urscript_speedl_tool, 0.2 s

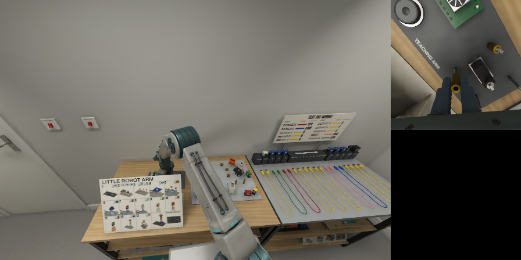R -188 777 543, 0 100 0, 47 0 88, 12. Base. Camera 859, 0 57 82, 100 0 0

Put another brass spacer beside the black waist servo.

speedl(in_tool([-0.001, -0.001, 0.098, 0.00, 0.00, 0.00]), a=5)
rq_move(255)
set_base([0.000, 0.000, 0.00])
